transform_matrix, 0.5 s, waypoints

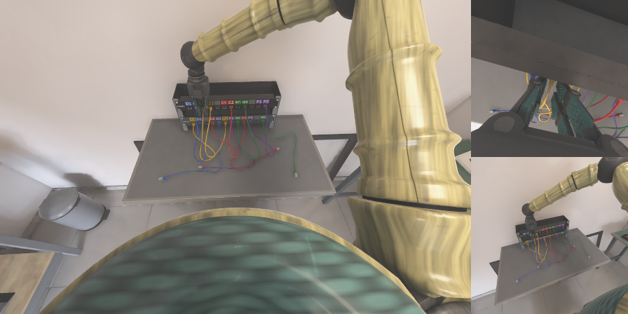R 759 116 183, 2 2 -100, -1 -100 -2, 20. Base. Head -3 54. Camera 123 -4 674, 59 -3 -81, -5 -100 0
matrix: 1.000 -0.012 0.021 0.759 -0.013 -1.000 0.017 0.116 0.020 -0.017 -1.000 0.183; gripper: 0.020
base: 0.000 0.000 0.000
head: -0.048 0.940

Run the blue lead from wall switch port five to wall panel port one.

matrix: 0.999 0.048 0.018 0.727 0.048 -0.999 0.010 0.121 0.018 -0.009 -1.000 0.211; gripper: 0.027
